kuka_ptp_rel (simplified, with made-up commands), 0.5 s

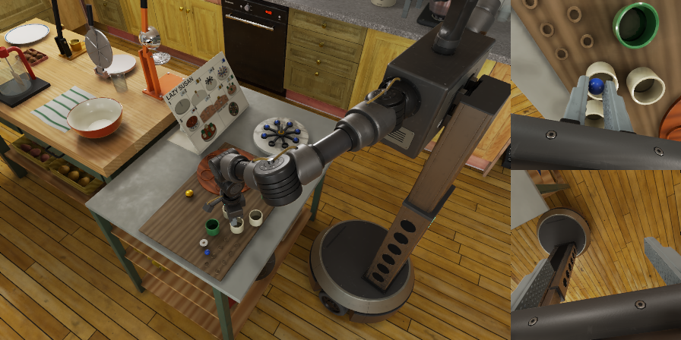R joints 3 136 19 129 -69 47 145, 323 -417 500, 0 0 -100, 0 -100 0, 110. L joints 76 84 -105 96 -62 -5 -16, 335 612 94, 0 0 -100, 89 -45 0, 18. Torso joints 870. Base. Camera -201 1068 1138, 46 -49 -75, -73 -68 0

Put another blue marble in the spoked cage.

R: PTP_REL {A1 0.02, A2 0.09, A3 -0.01, A4 -0.17, A5 -0.06, A6 0.13, A7 -0.16}
L: PTP_REL {A1 3.56, A2 -11.52, A3 -3.06, A4 12.08, A5 -2.61, A6 -6.65, A7 16.01}
L: GRIP(16.3)
SET_torso({t1 -1.0})
